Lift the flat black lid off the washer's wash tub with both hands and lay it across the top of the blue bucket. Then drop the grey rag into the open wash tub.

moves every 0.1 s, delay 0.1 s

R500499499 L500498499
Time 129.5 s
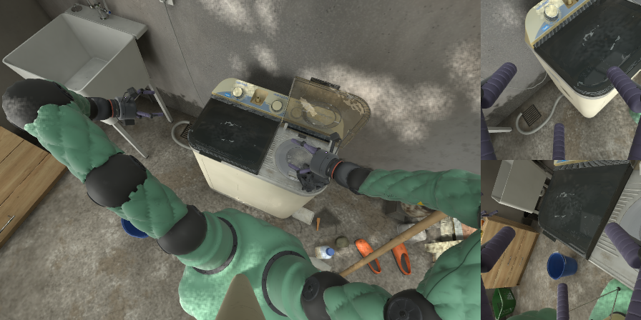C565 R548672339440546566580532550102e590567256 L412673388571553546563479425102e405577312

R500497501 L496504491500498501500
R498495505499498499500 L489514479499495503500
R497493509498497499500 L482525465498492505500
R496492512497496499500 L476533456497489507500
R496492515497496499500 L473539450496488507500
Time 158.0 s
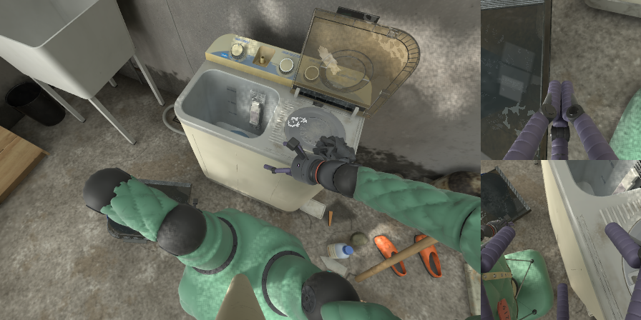C565 R531653320447567553528455585102e575549232 L432790310479579558594499535002e411663290

R572469503512507483500
R571473504511510481500
R568478504510513480500
R561484505508515479500
R553489505505517479500
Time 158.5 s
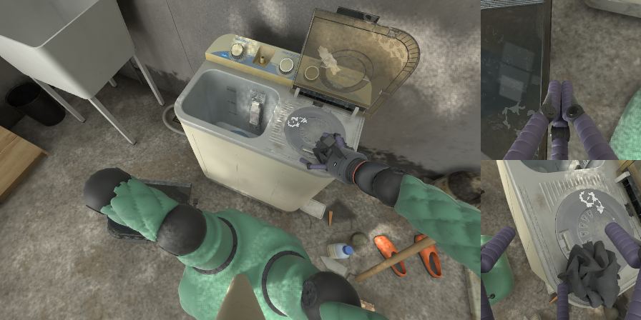C565 R558642322471567568524436573102e573546214 L432790310479579558594499535002e411663290

R544494505503518480500
R536497505502519481500
R529500505500520482500
R523502506499521484500e505501515
R516503506497520486500e505501521
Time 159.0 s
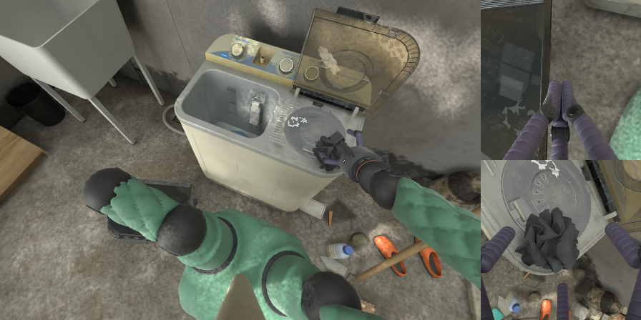C565 R574641324506568573523428565102e571547210 L432790310479579558594499535002e411663290

R511504504497518488500e503502523
R506502502498512492500
R503501500
R501499500500503498500
R500499499
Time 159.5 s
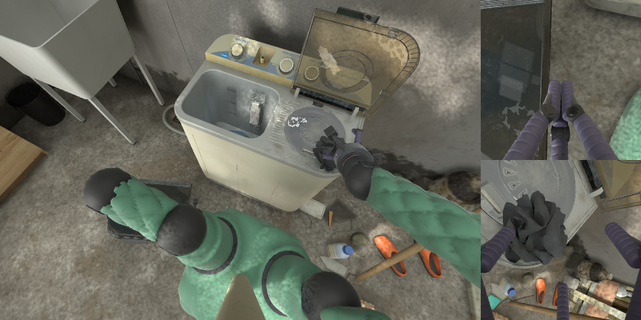C565 R578643326528568568526427563102e573547217 L432790310479579558594499535002e411663290

hold
hold
L499510499
L498521499
L497531498
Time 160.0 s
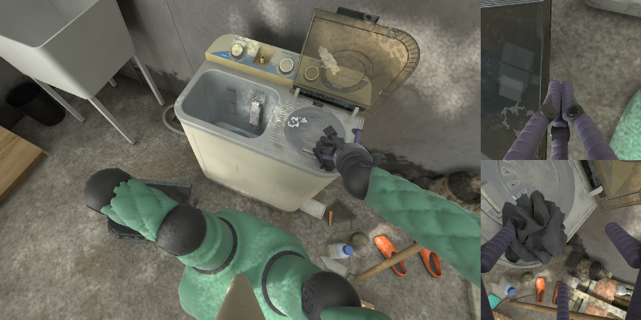C565 R577643326529568567526427563102e573547218 L432792310479579558594499535002e411664290

L496534498
L494534498
L490532499
L481522500
L472511500
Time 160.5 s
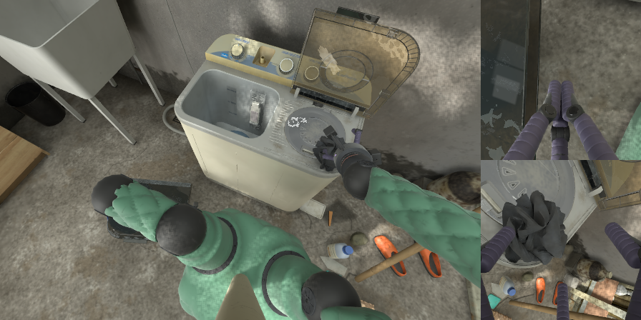C565 R577643326529568567526427563102e573547218 L430805309479579558594499535002e414675287

L466501501
L464496502
L462494502
L461493502500500501500
L462494502
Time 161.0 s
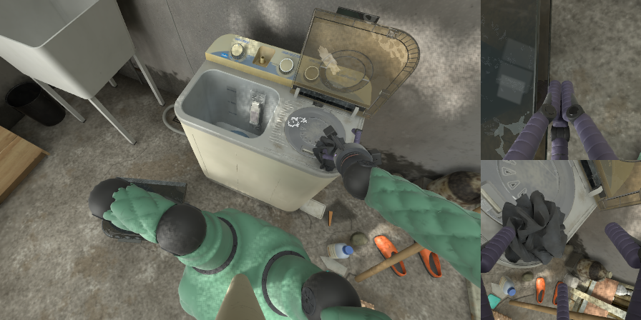C565 R578643326529568567526427563102e573547218 L416806310479579558594499535002e409675285

L462495502
L468497502
L474497501
L490494500
L506488499
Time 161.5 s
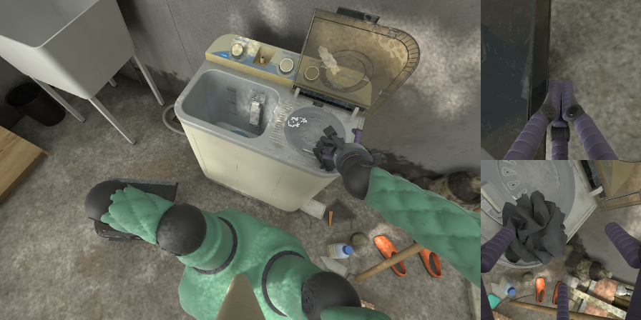C565 R578643326529568567526427563102e573547218 L403805311478579558594500535002e403672283

L514475499
L514461499
L508448499
L504441497500500500540
L502437495501500500540
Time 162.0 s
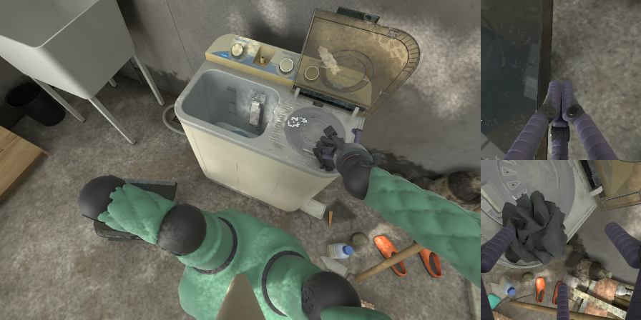C565 R578643326529568567526427563102e573547218 L407793310478579557594500535002e402662285

L500436492501500500540
L499437490501500500540
L498439488501500500540
L498444489501500500540
L499452490500500500540
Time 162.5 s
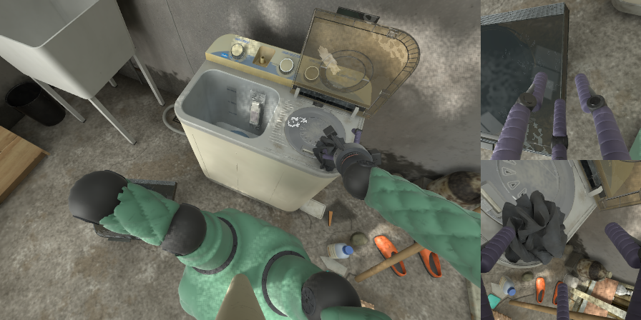C565 R578643326529568567526427563102e573547218 L407768307478579558593500536048e398639283

L499467493500501500540
L500482496500501500530
hold
hold
hold
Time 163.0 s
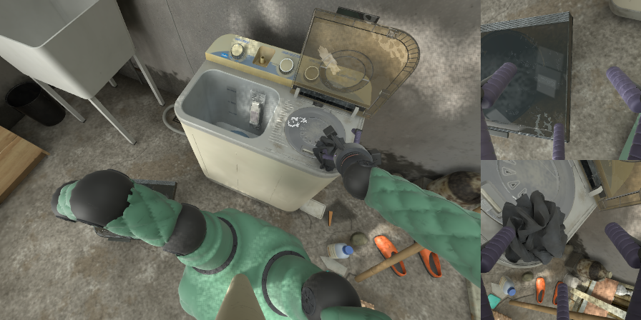C565 R578643326529568567526427563102e573547218 L406758305478579558594500535102e398626281

R503511505
R506524511
R508538517
R509543519
R508542518
R507537516
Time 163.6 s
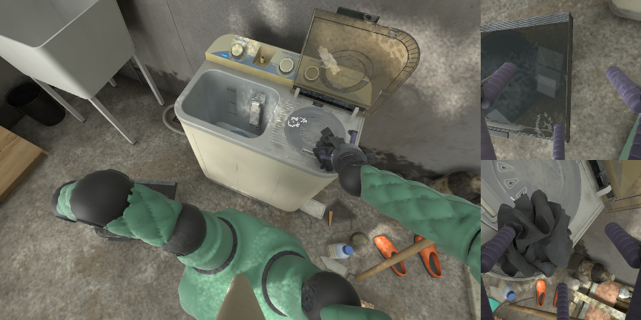C565 R580653331529568567526427563102e574550229 L406758305478579558594500535102e398626281

R506529513
R505522510
R503513506
R502507502
hold
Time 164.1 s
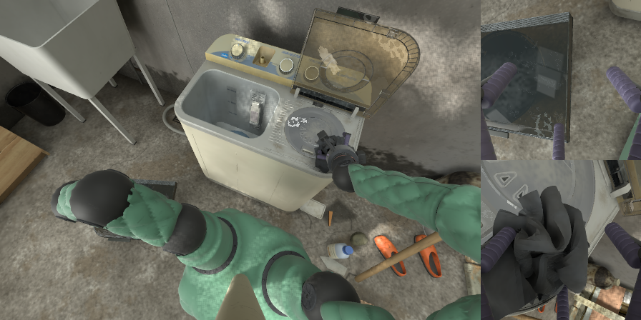C565 R582664336529568568526427563102e576556240 L406758305478579558594500535102e398626281

R501503499500500500460
R500502499500500500460
R500502499500500500460
R500501499500500500460
R500501499500500500460
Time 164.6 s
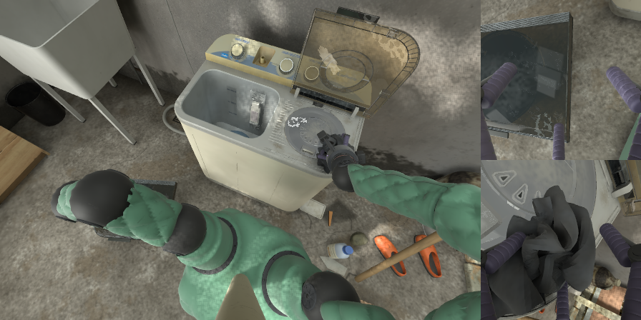C565 R582665337529568568527427563085e576556241 L406758305478579558594500535102e398626281

R500500499500500500490
R500499499500500500490
R500499499500500500490
R500500499500500500490
hold
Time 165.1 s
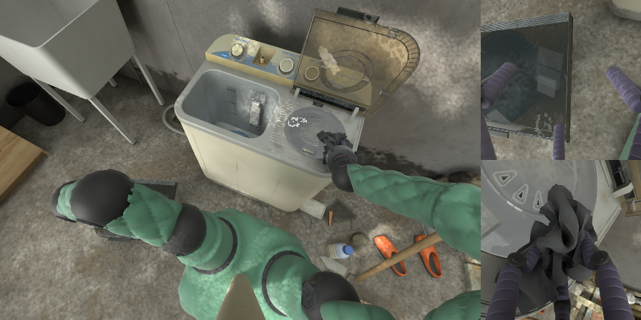C565 R582665337529568568526427563047e576557241 L406758305478579558594500535102e398626281

R500500498500500500490
R500499498500500500490
R500500498500500500490
R500500499500500501490
hold
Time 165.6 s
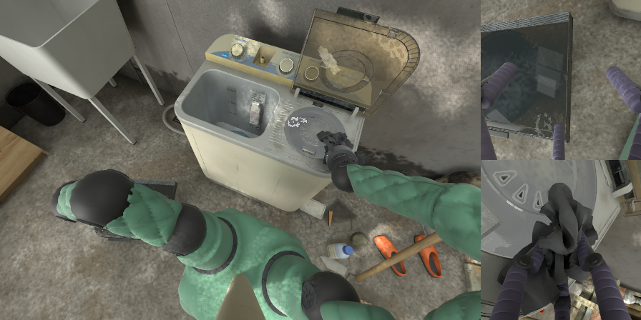C565 R582665337529568568526426562037e576557241 L406758305478579558594500535102e398626281

R501499499500500500490
R500500499499500500490
R500499499500500500490
R500499499500500500491
R500499499500500500493
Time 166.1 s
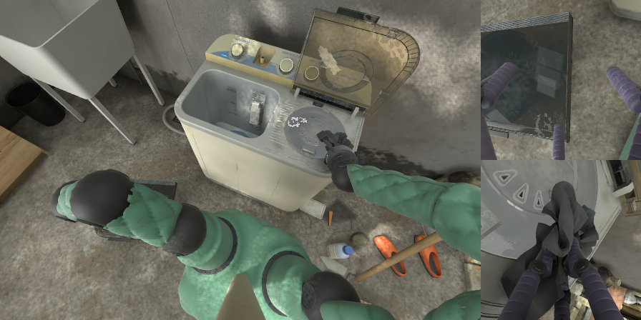C565 R582666337529568567527427563014e576557241 L406758305478579558594500535102e398626281

R501499499500500500494
R501499499500500500495
R501498499500500500495
R500498499500500500495
hold
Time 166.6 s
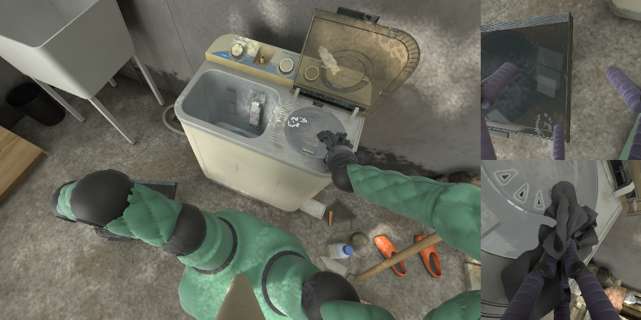C565 R582666336529568567527427563009e576557241 L406758305478579558594500535102e398626281

R500499499
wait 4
R499483500500498500500
R496467502500497500500
R490450506500495500500
R481443511499494501500
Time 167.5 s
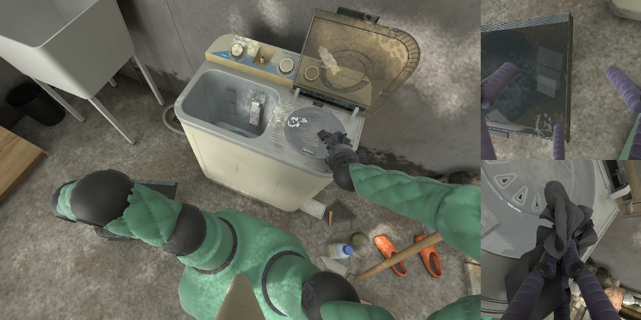C565 R582662337528568568526427563009e576555239 L406758305478579558594500535102e398626281

R471443519499494501500
R460447526498493501500
R451456531497493501500
R445465535497493501500
R441476537497493501500
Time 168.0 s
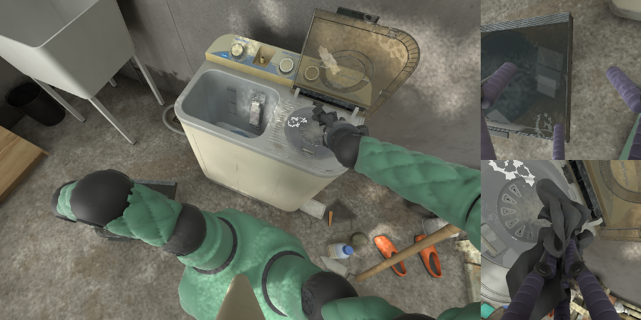C565 R570641345522570568521429567009e573546236 L406758305478579558594500535102e398626281

R439484539496493502500
R437492539496493502500
R437498539496493502500
R437504539496494501500
R438508539495494501500
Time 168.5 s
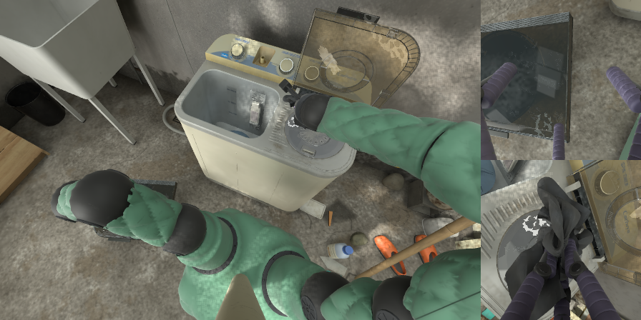C565 R546635360515574565516433573009e565545251 L406758305478579558594500535102e398626280

R439513538495494501500
R440517538495494502500
R441521537494494502500
R442524537494494502500
R443529536493494501500
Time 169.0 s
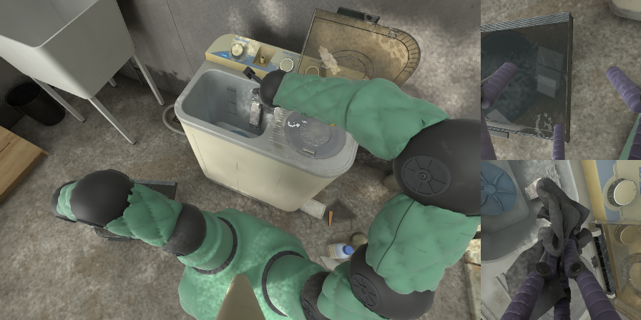C565 R521641376509580560511439579009e552550272 L406758304478579558594500535102e398626280

R444533535493494501500
R447537533493494501500
R451539530492494501500
R459538526493495501500
R467534520493495501500
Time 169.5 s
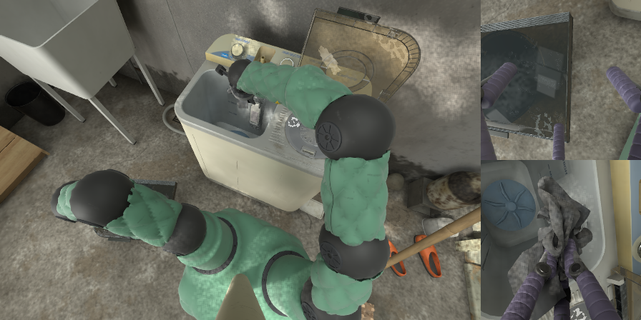C565 R499655390504586551505449586009e536564291 L407758304478579558594500535102e398626280

R480523513
R490511506
hold
hold
hold
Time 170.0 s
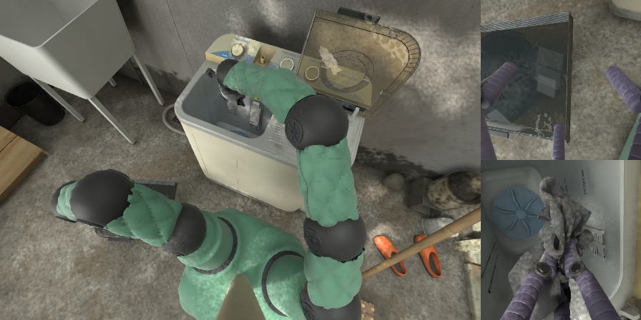C565 R490664396501589546502454589009e529573299 L407758304478579558594500535102e398626280

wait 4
R501498499500500500540
R501498499500500500540
R500498499500500500540
R500499499500500500540
R500498499500500500540
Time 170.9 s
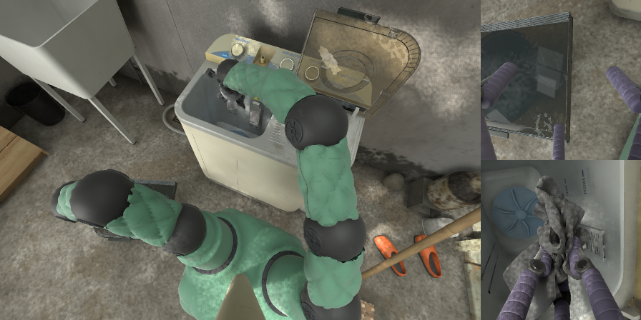C565 R490664396501589546502454589027e529573299 L407758304478579558594500535102e398626280

R500498499500500500540
R501498499500500500540
R501498499500500500528
hold
hold
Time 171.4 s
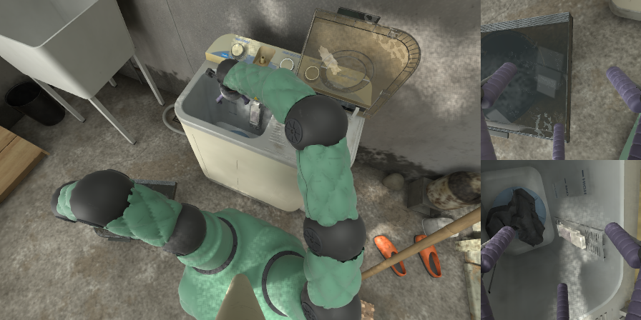C565 R490664396501589546502454589102e529574299 L407758304478579558594500535102e398626280

R500497498
R500486497
R500473495
R500455493
R500445491
